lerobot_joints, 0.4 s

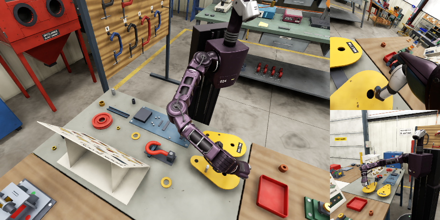R joints 68 47 -71 70 114 -69 -50, 536 -179 83, -18 15 -97, 38 92 7, 42, tips 13 2 98, 13 76 99, 5 37 62, -8 34 55, -18 33 50. Torso joints 681. Base. Camera 755 -593 787, -66 24 -71, 32 95 2
{"j1.pos": 68.2, "j2.pos": 46.5, "j3.pos": -70.7, "j4.pos": 70.4, "j5.pos": 114.3, "j6.pos": -69.2, "j7.pos": -50.1, "grip.pos": 52, "thumb_x.pos": 12.7, "thumb_y.pos": 1.9, "thumb_z.pos": 98.5, "index_x.pos": 12.6, "index_y.pos": 76.3, "index_z.pos": 99.2, "middle_x.pos": 5.3, "middle_y.pos": 36.8, "middle_z.pos": 62.3, "ring_x.pos": -8.4, "ring_y.pos": 33.7, "ring_z.pos": 55.4, "little_x.pos": -18.2, "little_y.pos": 32.9, "little_z.pos": 49.6, "t1.pos": 680.7, "forward.pos": 0.0, "left.pos": 0.0, "turn_left.pos": 0.0}

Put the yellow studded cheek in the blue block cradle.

{"j1.pos": 64.2, "j2.pos": 45.5, "j3.pos": -70.4, "j4.pos": 68.7, "j5.pos": 113.8, "j6.pos": -67.1, "j7.pos": -53.6, "grip.pos": 52, "thumb_x.pos": 12.6, "thumb_y.pos": 1.9, "thumb_z.pos": 98.5, "index_x.pos": 12.7, "index_y.pos": 76.8, "index_z.pos": 99.1, "middle_x.pos": 5.2, "middle_y.pos": 36.9, "middle_z.pos": 62.0, "ring_x.pos": -8.5, "ring_y.pos": 33.8, "ring_z.pos": 55.0, "little_x.pos": -18.0, "little_y.pos": 32.9, "little_z.pos": 49.7, "t1.pos": 680.7, "forward.pos": 0.0, "left.pos": 0.0, "turn_left.pos": 0.0}
